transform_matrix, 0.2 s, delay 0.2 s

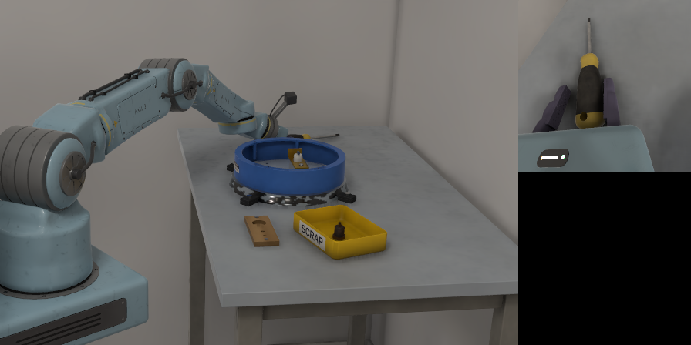R 868 286 16, 89 -7 -45, -8 -100 1, 53. Camera -506 -1114 609, 63 70 -32, 75 -66 3
matrix: 0.444 -0.080 0.892 0.868 -0.031 -0.997 -0.074 0.286 0.895 0.005 -0.445 0.016; gripper: 0.053

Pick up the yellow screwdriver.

matrix: 0.444 -0.079 0.893 0.868 -0.031 -0.997 -0.073 0.286 0.896 0.005 -0.445 0.015; gripper: 0.013
